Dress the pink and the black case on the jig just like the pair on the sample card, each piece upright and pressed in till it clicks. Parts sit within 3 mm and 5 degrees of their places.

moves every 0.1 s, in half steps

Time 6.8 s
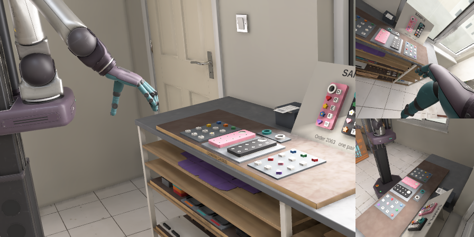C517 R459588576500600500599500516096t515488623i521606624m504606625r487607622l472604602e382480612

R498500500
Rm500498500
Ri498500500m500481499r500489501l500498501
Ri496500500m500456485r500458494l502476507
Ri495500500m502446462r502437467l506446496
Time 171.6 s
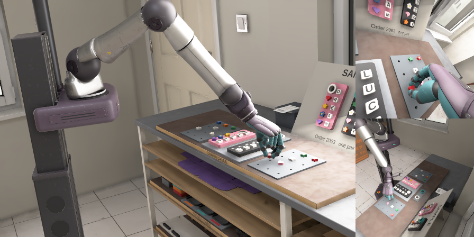C517 R560646614500600500593500464008t515535625i524556626m506559626r490541557l478541552e482525597

R472448568500502500500
R462464599
R455482615r499501499e510482543
R453494619500502500500e518496543
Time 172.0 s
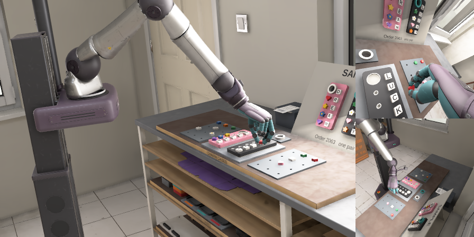C517 R555638628500600500593500463008t515535625i524556626m506559626r490542556l478542551e482518604

R452498619e521500547
R453498619500502500500e525500554
R452498619e526504560
R452500619500502500500e527508564
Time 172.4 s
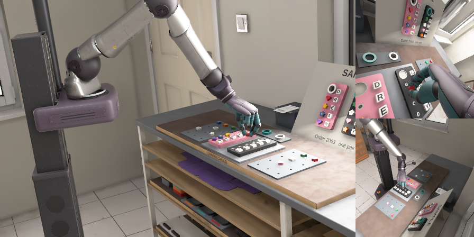C517 R547638649500600500593500462008t515535625i524556626m506559626r490542555l478542551e486518612

R453502619e527512566
R457506606500502500500e527516564
R466514586500502500500e525522554
R475520560500502502500
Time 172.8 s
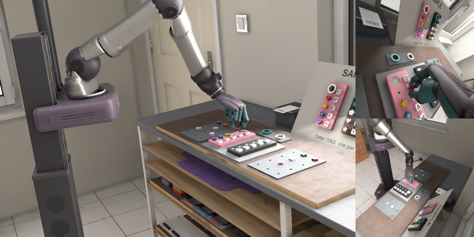C517 R539640668501600500592499461008t515535625i524556626m506559626r490542555l478542551e490520623

R488522535
R494518513
R498510502
hold
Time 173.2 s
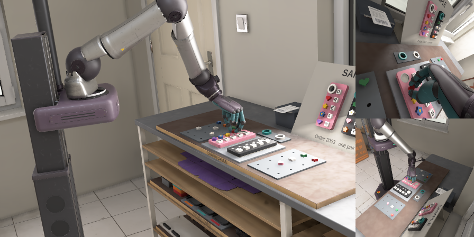C517 R538643672500600500592500461008t515535625i524556626m506559626r490542555l478542551e492524627

hold
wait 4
R499498496
hold
hold
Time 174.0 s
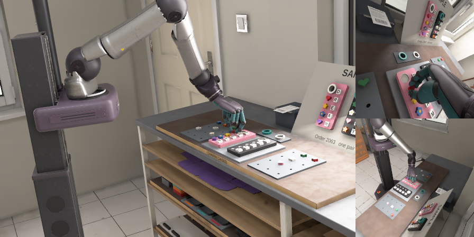C517 R538643672500600500592500461008t515535625i524556626m506559626r490542555l478542551e492524627

hold
R498502502500502498500
R499504504t502511497r500501500
R499508504500502500500
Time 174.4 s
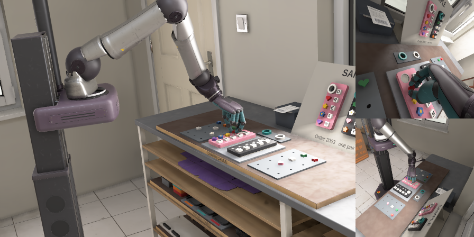C517 R538643673500600500592500460008t515535625i524556626m506559626r490543556l478542551e492524627

R498508502
R498506498
R498502498
hold
hold
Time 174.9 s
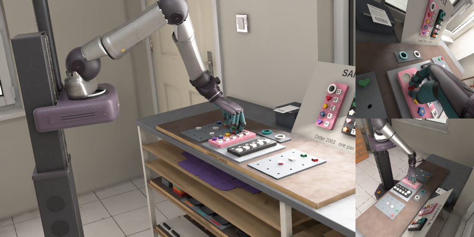C517 R538645673500600500591500460008t515535625i524556626m506559626r490543556l478542551e493525628

hold
Rt501505499i499497499m500497499
Rt500499500i500499500m500499500
Rt500498500i500502500m500502500
Rt500496500i500504500m500504500
Rt500494499i500510499m500508499r500499502l500499501
Rt500496499m500508499r500496503l500500503
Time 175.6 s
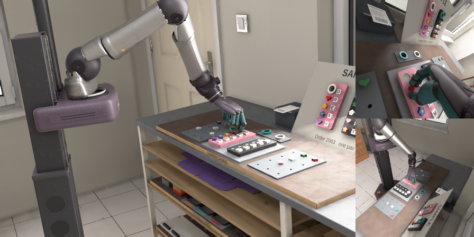C517 R538645673500600500591500460016t515530625i524561626m506562625r490543556l478542551e493525628

Ri500505500m500508500r500499505l500499503
Rt500501500r500499504l501498506
Rt500501500i499499500m500506502r500501505
Rl500500503
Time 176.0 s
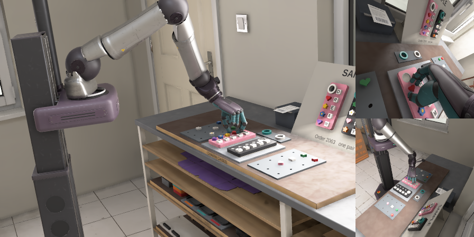C517 R538644673500600500592500460022t515529624i524565625m506566624r490541562l478539557e493525628

Rr500500502l500500502
Rr500500502
R499492496m501506502
R499478496m501506503r500500502l501500501
R496470503r500499501
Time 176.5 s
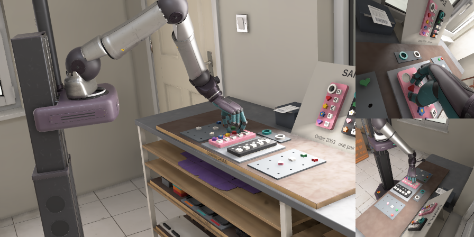C517 R538643673500600500592500460023t515529624i523565625m507568625r490541565l478539559e492524628

R490470510
R485480515m499495499
R488490512m499494498
R493496505m500495499
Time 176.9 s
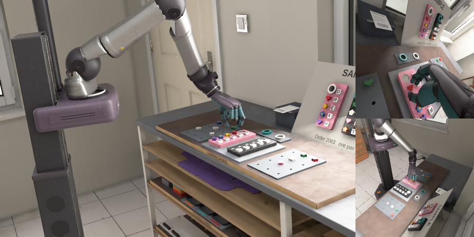C517 R536640675500600500591500460022t515529624i523565625m506567626r490540566l479539560e491521628

hold
Rm500499500
hold
R496502501
R493508505
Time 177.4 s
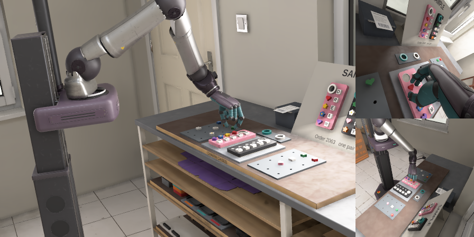C517 R536640675500600500591500460021t515529624i523565625m506565625r490540566l479539560e491521629

R491512508
R495514505
R498514500
R498516498
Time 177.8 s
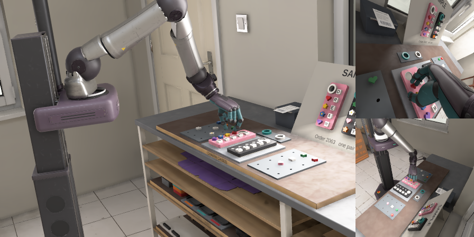C517 R535642676500600500591500460021t515529624i523565625m506565625r490540566l479539560e492523630

R498516498
R498518498
R496520501
hold
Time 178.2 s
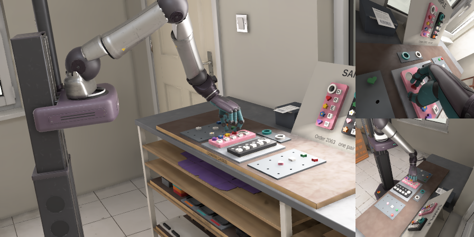C517 R536644676501600499591499460020t515529624i523565625m506563623r490540566l479539560e493524631

R492516502m500503503
Rm500504504
Rm500504505
Rm501505505
R492508500m501505506
R492496500m501506506e498498492
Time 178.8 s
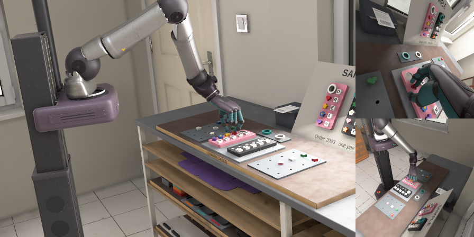C517 R536643676501600499591499460020t515529624i523565625m506562623r490540566l479539560e493525631

R492484510502504502500m501507506e497494494
R493474526502512502500m500507504
R494472554502518500500
R493476581502520500500m500499498
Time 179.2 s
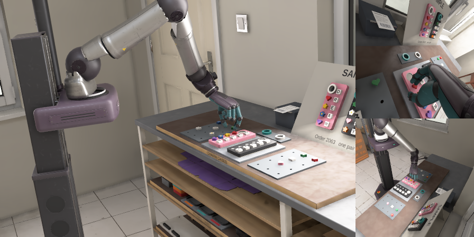C517 R535640680500600500589499455023t515529624i523565625m507569629r490540566l479539560e493524633

R491486602500522500500m500496497
R493494611500522500500m500496497
R494504615500522500500
R492516609500522500500
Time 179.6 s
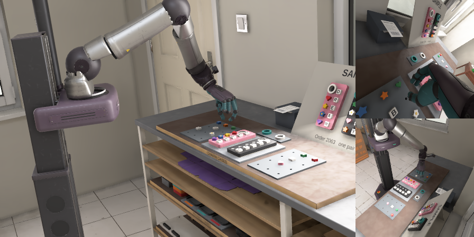C517 R534639699500600500582500443021t515529624i523565625m507565625r490540566l479539560e495529648

R493530591500522500500
R493544560500520500500
R497542529500516500500
R498526509502510500500
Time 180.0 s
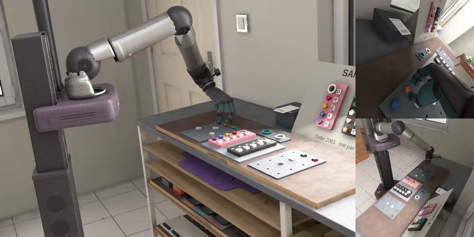C517 R533645712500600499575500434021t515529624i523565625m507565625r490540566l479539560e496539661

R500508500
hold
R498498498500500500500
hold
R498504500
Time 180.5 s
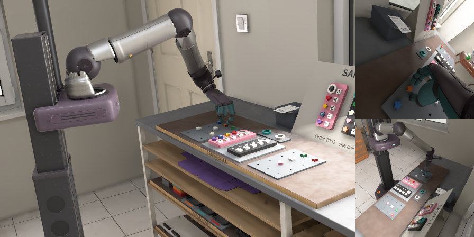C517 R533646712500600500573500432021t515529624i523565625m507565625r490540566l479539560e496540661

R500514500
R500520502
R500516500
hold
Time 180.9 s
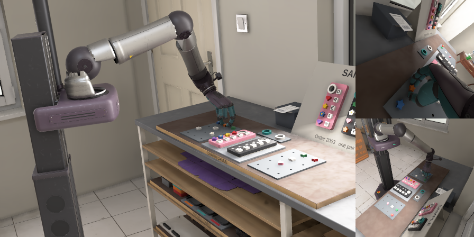C517 R534649713500600500573500432021t515529624i523565625m507565625r490540566l479539560e496542663

hold
Rt500504500i500496500m500495500
hold
Rt500505500i500495500m500495500
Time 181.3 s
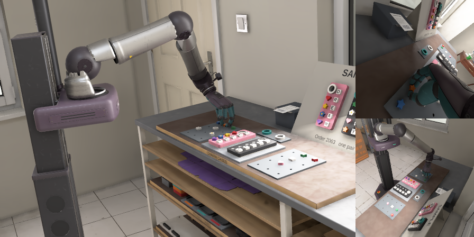C517 R533649713500600500573500432015t515531625i523561625m507561626r490540566l479539560e496542663

Rt500505500i500495500m500495500
Rt500505500i500495500m500499500
Rt500501499i500497500m500500499
Rt501506498i500499499m500497498l500500499
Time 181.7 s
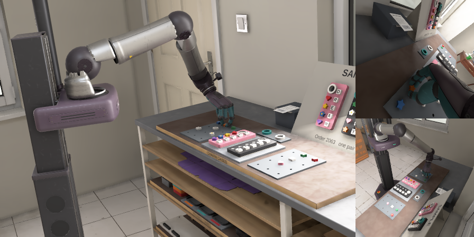C517 R534649713500600500573500432013t515532625i524558626m507560625r490540566l479539560e496542662

Rt501510497i499497498m499494498r500500497l500500497
hold
Rr500500497l501500497
Ri499496499r500500497l501501498
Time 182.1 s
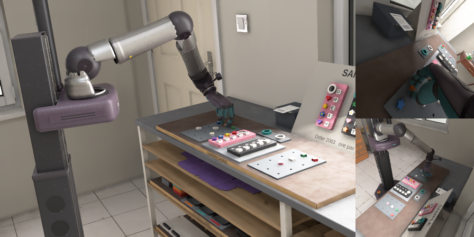C517 R533649713500600500573500432011t515533624i523558625m506559625r490540563l479539557e496542663

Rl501501498
Rr500500497l500500498
hold
Rr500501497l500500498
R498494498
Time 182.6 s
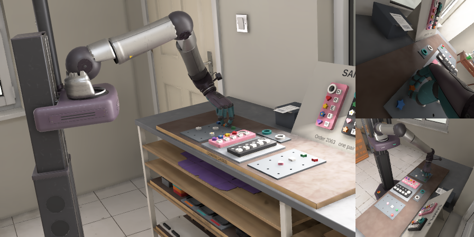C517 R534649713500600500573500432011t515533624i523558625m506559625r490540558l479540553e496542662

R499482496
R498460488r500501498l500501498
R497442474e498460466
R497442440
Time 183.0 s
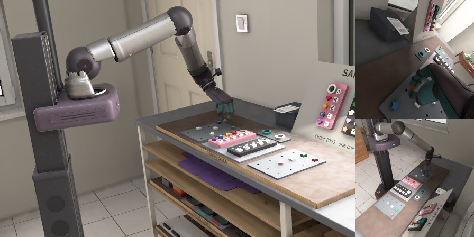C517 R533643710500600500573500432010t515533624i523558625m506559625r490541556l478541551e496538660

R496456405500502500500t500509497r499502499l500501499
R495474379
R495488369
R493496367500502500500
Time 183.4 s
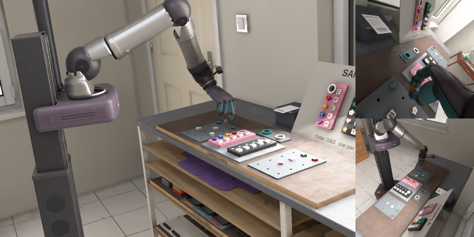C517 R533639690500600500573500431010t515533624i523558625m506559626r490543556l478542551e495529646

R493498367
R494498365e481466412
R494498365500502500500e479470410
R494498365e474472415
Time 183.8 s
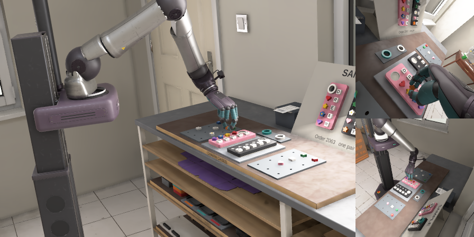C517 R533638667500600500572500431010t515533624i523558625m506559626r490543556l478542551e492522630

R493498367500504500500e470472418
R493500369
R494502373
R495510391
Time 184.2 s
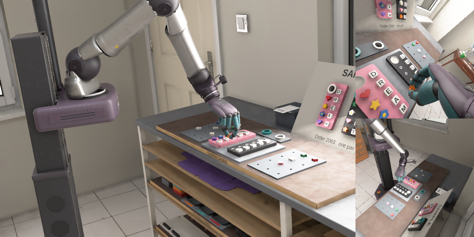C517 R532639644500600500571500430010t515533624i523558625m506559626r490543556l478542551e486517616

R496518417500502500500
R499522451
R502522477
R502514491
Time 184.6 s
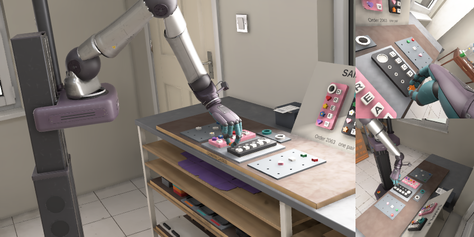C517 R532643636500600500570500429010t515533624i523558625m506559626r490543556l478542551e485518611

hold
hold
hold
R498502502
R500504502
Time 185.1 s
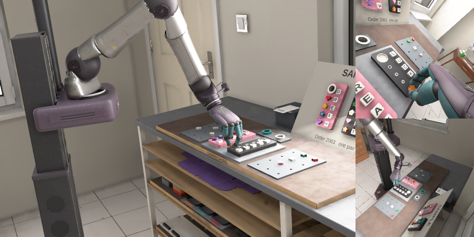C517 R533643636500600500570500429010t515533624i523558625m506559626r490543556l478542551e485519611

R500508502
R498508500t499508498
R498506500
hold
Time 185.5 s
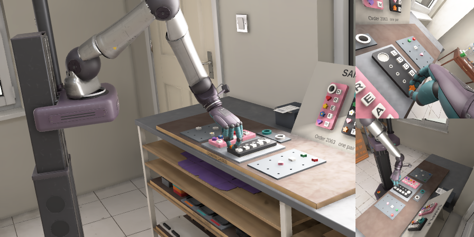C517 R533645636500600500570500429010t514533624i523558625m506559626r490543556l478542551e486520611

hold
hold
Rt500504499i500498499m500498499
Rt501500500i500501500m500499500
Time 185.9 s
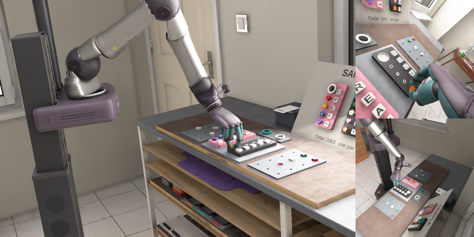C517 R533645636500600500570500429011t514532624i523558625m506559626r490543556l478542551e486520611

Rt500498500i500502500m500502500
Rt500496500i500504500m500504500
Rt500496500i500504500m500504500
Rt500498500
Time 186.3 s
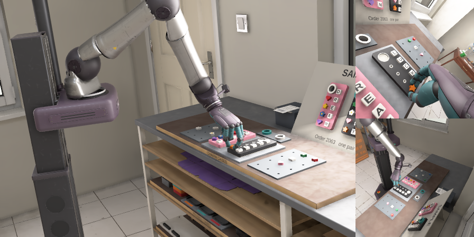C517 R533645636500600500570500429019t514528624i523562625m506562625r490543556l478542551e486520611

Rm500503500
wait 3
Rm500503501
hold
R498490498
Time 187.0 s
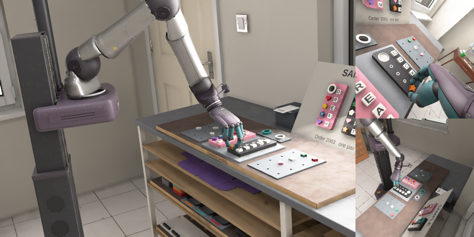C517 R533645636500600500570500429020t514528624i523563625m506563625r490543556l478542551e486520611

R498478498e489486494
R497470505e487484496
R493472516i500501500r500499502l500499501
R492478520t501500500m500499500r500498506l501498505
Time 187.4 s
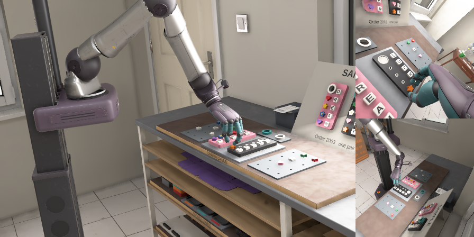C517 R532640637500600500570500429021t514528624i523564625m506566626r490542557l478541551e484517611

Ri500501500r500499504l501498504
Rr501497504l501499506
Rr500498504
Rl500499504
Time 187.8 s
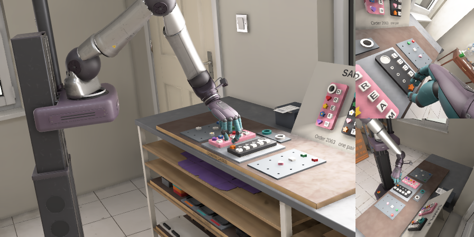C517 R532639639500600500570500429021t515528624i523564625m506565626r490539563l479539558e484516612

Rr500500502l500500502
R498502502r500500502
R500508508r500501501
R498514511r500501501
R499516506
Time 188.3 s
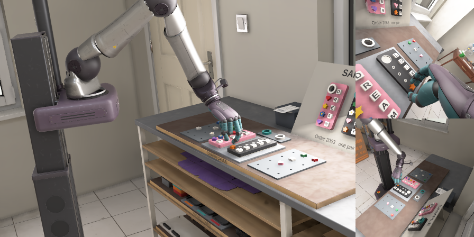C517 R532641640500600500570500429021t515528624i523564625m506565626r490540565l478539560e485517612

R498516502
R498514500
R498516500
R496520501m501501500
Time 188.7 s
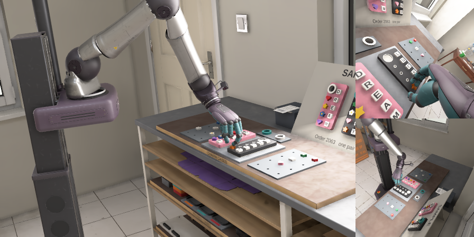C517 R532643640501600500570499429021t515528624i523564625m506564625r490540566l478539560e486519613

R496522501
hold
Rm501503503
Rm501505505
hold
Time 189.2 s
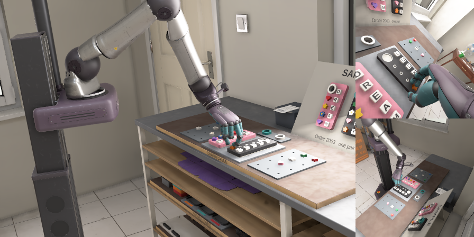C517 R533644639501600499570498429020t515528624i523564625m506562622r490540566l478539560e487520613

Rm500506506
R493508505m500507506
R493496505m500508507
R501484496502496502500m501509506
R514472479502488502500m501508505
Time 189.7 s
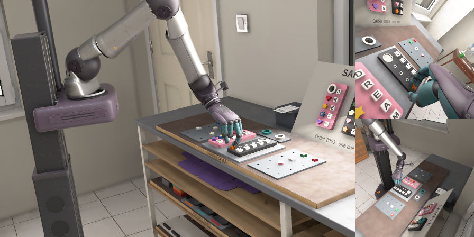C517 R532642640500600499571499429021t515528624i523564625m506565627r490540566l478539560e486519613

R538470454502482502500
R558476432502478500500m500498498
R573486415502476500500m499495496e476500448
R582494407500476500500e482510446
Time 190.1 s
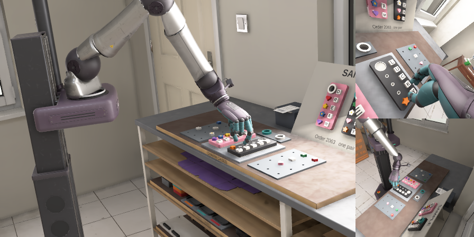C517 R541639630500600500579500438022t515528624i523564625m507567627r490540566l478539560e482516607

R583496403500476500500m500498499
R582498405500476498500
R582504405502478498500
R580512407500478498500
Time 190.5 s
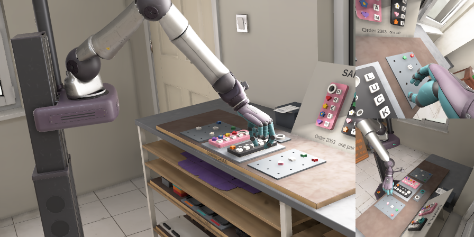C517 R556639614499600500587500450022t515528624i523564625m506565626r490540566l478539560e480519599

R567528422500478498500
R545544447500476498500e515556471
R523544471500480498500e512548475
R508528488e507532484
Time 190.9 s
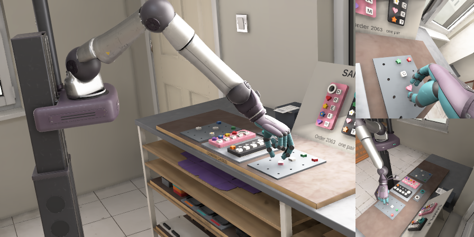C517 R566645602500600500593500463022t515528624i523564625m507565626r490540566l478539560e482527595

R502510500
hold
R498500502
hold
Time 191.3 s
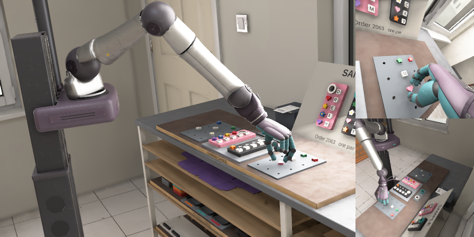C517 R566647602500600500593500464022t515528624i523564625m507565626r490540566l478539560e482529594

hold
hold
R496498503
hold
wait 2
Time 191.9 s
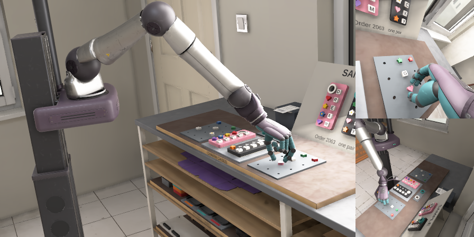C517 R566647602500600500593500464021t515528624i523564625m507565626r490540566l478539560e482529594

R500508498
R500516498
R500520498
R500512500
